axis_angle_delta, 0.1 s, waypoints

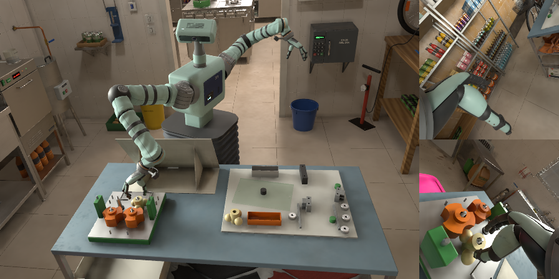R 97 -667 113, 0 -1 -100, -77 -64 1, 46, tips 13 10 105, 20 68 106, 5 69 105. L 359 470 330, 0 0 -100, -100 0 0, 81, tips 13 10 103, 18 -89 104, 3 -89 105. Base. Camera 957 -1378 1003, -47 70 -53, 85 51 -9

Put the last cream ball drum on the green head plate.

right position: 0.0 0.1 3.1; rotation: 0.00 0.00 1.00 5.5; gripper: 4.6; thumb: 0.0 -0.1 0.0; index: 0.0 0.1 0.0; middle: 0.0 0.1 0.0
left position: 0.0 0.1 0.0; rotation: 0.31 0.95 0.04 0.2; thumb: 0.0 0.0 0.0
base: -0.1 0.0 0.0
